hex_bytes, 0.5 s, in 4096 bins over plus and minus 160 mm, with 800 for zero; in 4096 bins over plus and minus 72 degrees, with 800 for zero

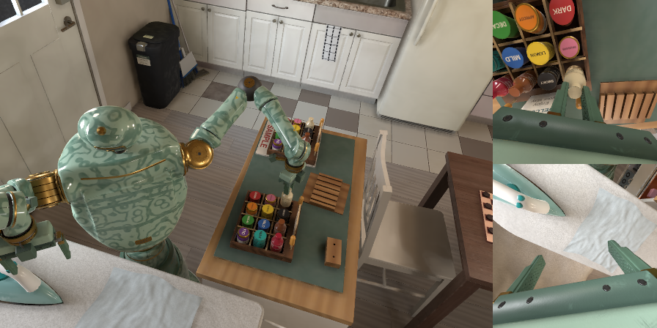R -462 812 442, 0 100 0, 92 0 39, 110. L 229 1001 885, 1 100 0, 61 0 79, 23. Base. Camera 1149, 5 70 71, 100 -6 0

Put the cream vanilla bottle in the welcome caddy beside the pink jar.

8008008008008008000008018009CC7FF80E7FFD33800800800
